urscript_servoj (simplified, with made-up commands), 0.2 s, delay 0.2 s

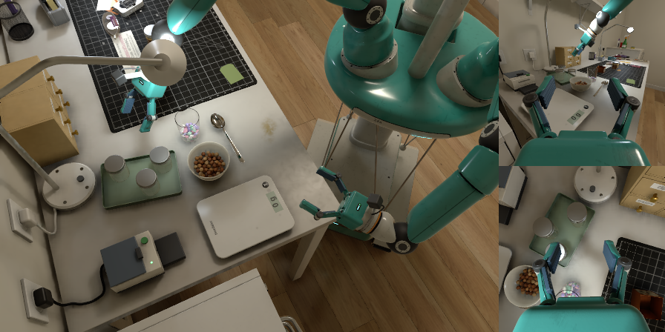R joints 49 32 84 15 15 139, 504 -657 906, 55 -27 -79, -44 -90 0, 70. L joints -9 82 67 86 81 35, 538 -182 920, -14 -98 17, -99 14 1, 84. Torso joints 532. Camera 961 -189 1720, -46 -16 -87, -35 94 1
right: servoj([0.8498, 0.5526, 1.4705, 0.2573, 0.2666, 2.4208])
right: rq_move(69)
left: servoj([-0.1645, 1.4289, 1.1619, 1.5028, 1.4114, 0.6141])
left: rq_move(31)
set_torso([0.532])

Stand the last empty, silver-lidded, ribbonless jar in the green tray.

halt
